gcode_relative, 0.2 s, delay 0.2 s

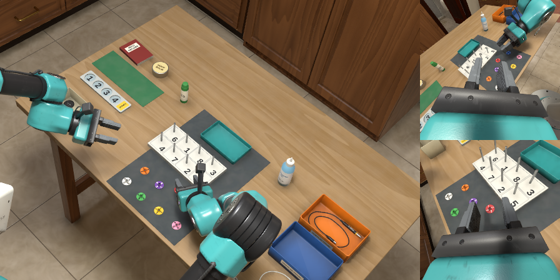R 622 -74 84, 61 64 -46, 72 -69 0, 44. L 567 139 238, 43 -85 -30, -88 -32 -35, 31. Camera -246 -461 1549, 57 22 -79, 47 -88 10

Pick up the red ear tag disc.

T1 G91 G1 X0.8 Y2.2 Z-1.8 A-0.3 B0.5 C0.6 S44.3
T2 G91 G1 X1.1 Y-0.9 Z-1.4 A0.4 B0.2 C-0.1 S31.4
